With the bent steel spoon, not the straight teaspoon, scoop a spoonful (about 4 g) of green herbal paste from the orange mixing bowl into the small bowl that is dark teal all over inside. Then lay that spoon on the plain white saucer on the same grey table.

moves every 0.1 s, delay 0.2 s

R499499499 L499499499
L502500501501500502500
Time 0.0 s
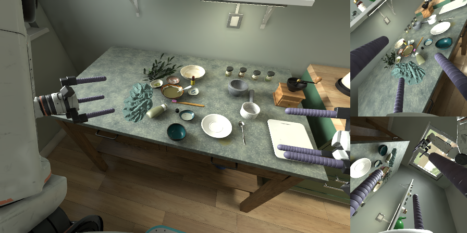C549 R573585309411527538456474414116e651593192 L443601366579526556546536418116e449505315

L506501503504499504500
L513503507507499508500
L518504511510498512491
L522504514511497514500
L523504514511497514483
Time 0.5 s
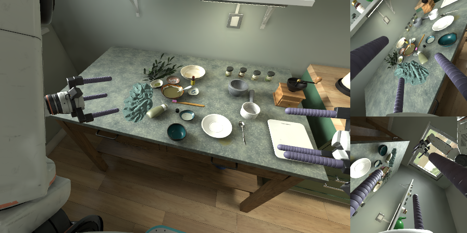C549 R573585309411527538456474414116e651593192 L447602369576529559543546422116e455506315

L522504514512497515500
L522505515511496515500e544508489
L515504511508497510500e521498488
L505501504504498504500e494489490
Le480485492
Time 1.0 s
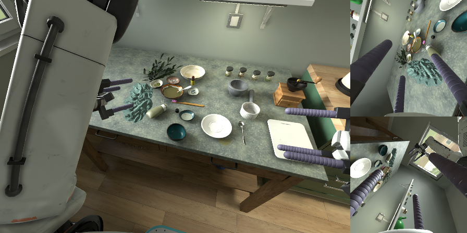C549 R572585309411527538456474414116e650593192 L460605378563535570530572437099e480509310

Le477485493
Le477486493
Le476487493
Le475488492
Le474489492
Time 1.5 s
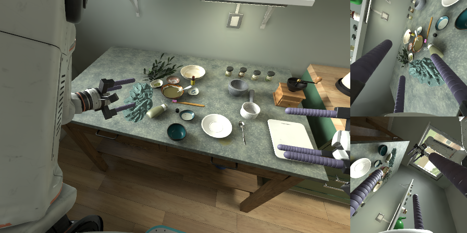C549 R573585309411527538456474414116e651593192 L461605378562534571530573438099e470502307

L498499499e474490492
L502500502501500503491e486493493
L513503510505498509500e517500497
L523505517508497514482e544507499
L528507520509496516500e555512497
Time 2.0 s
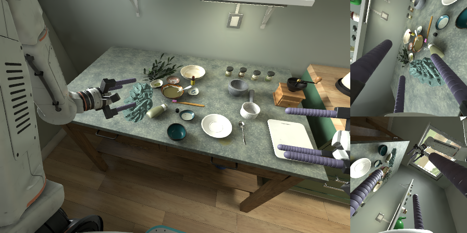C549 R573585309411527538456474414116e651593192 L462605380560535572528575440099e458497303

L530508522509496516492e545510494
L531510525508495517500e529506493
L532512528505495516491e518504495
L534514531502497514500e509505501
L535516533498498512492e497505509
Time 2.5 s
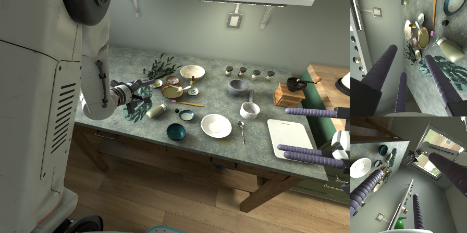C549 R572585309411527538456474414116e650593192 L478610393543539581506588454067e478501300

L535518535493499509500e487505516
L534520535489502505491e483509523
L532521533485504501500e474513529
L526519529484505499492e468515531
L515512520488504499500e469513525
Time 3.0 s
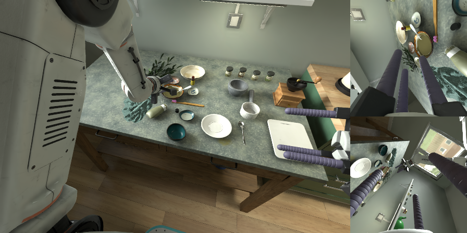C549 R572585309411527538456474414116e650593192 L498621411536554576492583444046e475504306

L508507512492503499500e466511521
L507505508494503498500e460513521
L508506508493503498500e452518523
L507506509493503498500e445524524
L506506508494503498500e443530523
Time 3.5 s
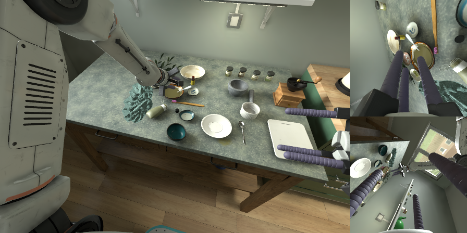C549 R572585309411527538456474414116e650593192 L506627420542567562490571430038e458510319

L504504507495503498500e443535520
L504502506496502498500e449539518
L505503505495503498500e450545517
L501503507495503498500
L503503506495503498500
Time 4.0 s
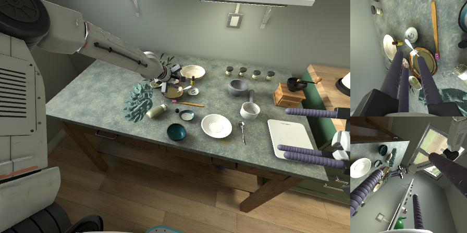C549 R572585308411527538456474414116e651593192 L510630425547572551488563423038e426529331

L505505507494503497500
L509507509492504496500e495539514
L509508512490505496500e505538515
L510508512490506496500e511538515
L510509512490506495500e517536514
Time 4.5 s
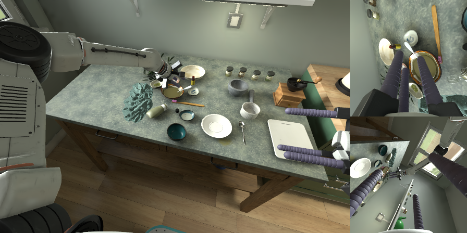C549 R572585309411527538456474414116e651593192 L513633430553575539486554417038e419545336

L511508512490506494500
L509506511491506495500
L507505508492505496500
L504502504495503497500
L501500500
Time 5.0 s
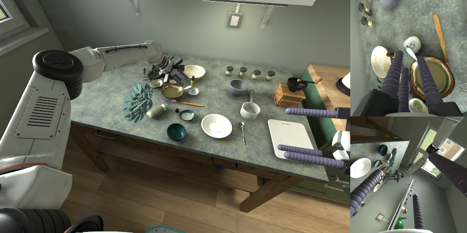C549 R572585308411527538456474414116e651593191 L519638437562576518479538410038e428564343

hold
hold
hold
hold
hold
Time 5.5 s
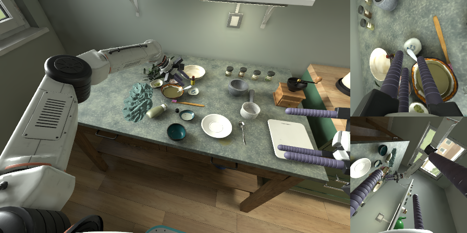C549 R572585308411527538456474414116e651593192 L519638438564575515478536409038e432568344

L499499498
hold
hold
hold
L502503500
L506509500500500500497
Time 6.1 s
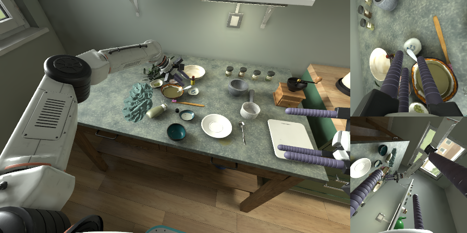C549 R572585308411527538456474414116e651593192 L519638437564575515478536409038e432567344

L510514501
L512515502501499500500
L512515501
L510513501501499500495
L507510501
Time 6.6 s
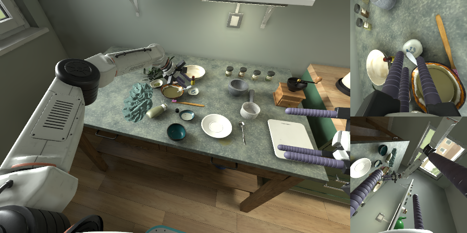C549 R572585308411527538456474414116e651593191 L524644438564575515479536409035e437571345

L506508500500500500497
L505506501
L505505500
L504504499
L502503500
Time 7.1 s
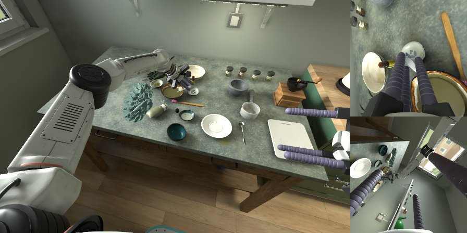C549 R572585308411527538456474414116e651593191 L528650439564576515479536409027e443576345

hold
hold
hold
L499499498500500500493
hold
hold
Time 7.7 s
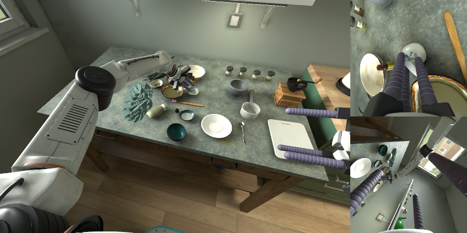C549 R572585308411527538456474414116e650593191 L530652440564576516479536409027e445577346

hold
L499498499500500500496
hold
L499499499500500500493
hold
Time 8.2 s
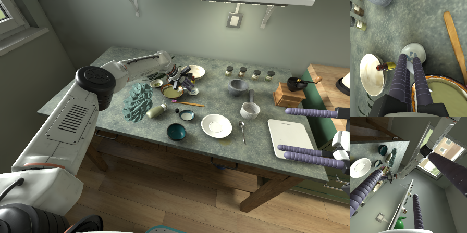C549 R572585308411527538456474414116e650593191 L530652440564576515479536409018e445577346

hold
hold
hold
hold
hold
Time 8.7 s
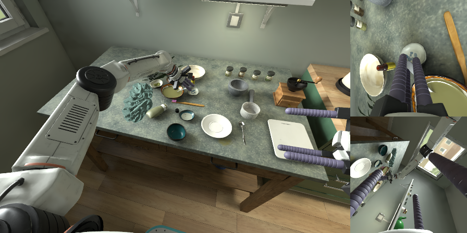C549 R572585308411527538456474414116e650593191 L530652440564576515479536409017e446577346

hold
hold
L498498498
hold
L498498498
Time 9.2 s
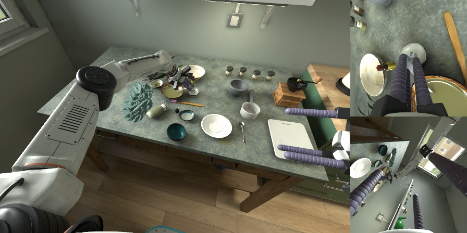C549 R572585308411527538456474414116e650593191 L530652440564576515479536409017e445577346

hold
hold
L496498498
L494498498
L492498498501500502500
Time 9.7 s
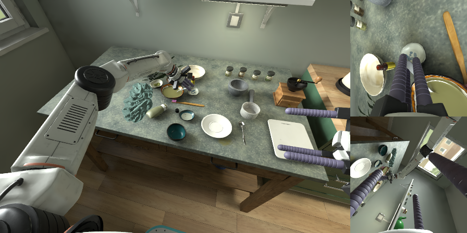C549 R572585308411527538456474414116e650593191 L530652440564576515479536409017e444577345

L492498497501500504500
L494497497502500507500
L496496497503501510500
L499492498504500510500
L499489498504500510500e511486501
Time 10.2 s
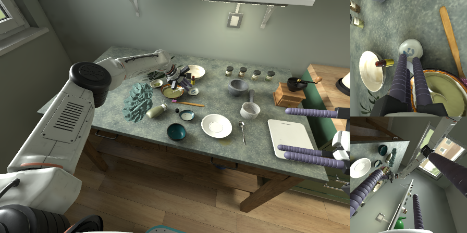C549 R572585308411527538456474414116e651593191 L527651439558580517476537410017e444571345

L499488498503501508500
L499490498502500505500
L499494499501500503500
hold
hold
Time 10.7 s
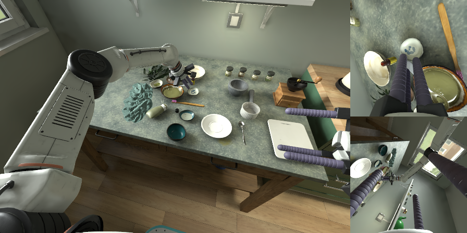C549 R572585308411527538456474414116e650593192 L527647439546586522470538412017e446564345

hold
hold
hold
hold
hold
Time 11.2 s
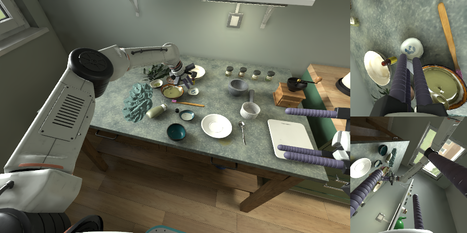C549 R572585308411527538456474414116e650593191 L527647439545587521470538412017e447564345

hold
hold
hold
hold
hold
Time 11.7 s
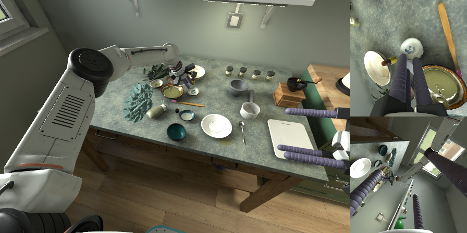C549 R572585308411527538456474414116e650593191 L527647439545587521470538412017e447564345

hold
hold
hold
hold
hold
